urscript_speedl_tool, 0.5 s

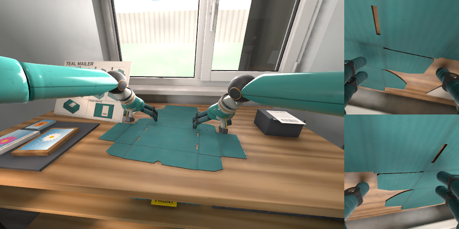R 152 262 479, -14 79 59, -99 -15 -3, 96, tips 0 -56 145, 12 57 147, -12 58 147. L -133 261 553, 20 80 57, -98 15 14, 99, tips 0 59 145, 12 -58 146, -12 -58 146. Base. Head 8 24. Camera 1066, 0 40 92, 100 0 0

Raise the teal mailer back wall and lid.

speedl(in_tool([0.025, 0.038, -0.023, -0.01, 0.02, 0.01]), a=5) # right
rq_move(33) # right
set_thumb([0.000, -0.003, -0.002]) # right
set_index([0.000, 0.000, 0.000]) # right
set_middle([0.000, 0.000, 0.000]) # right
speedl(in_tool([0.034, -0.027, -0.031, 0.02, 0.02, 0.00]), a=5) # left
rq_move(48) # left
set_thumb([0.000, 0.000, 0.000]) # left
set_index([0.000, 0.000, 0.000]) # left
set_middle([0.000, 0.000, 0.000]) # left
set_base([0.000, 0.000, 0.000])
set_head([0.00, 0.00])
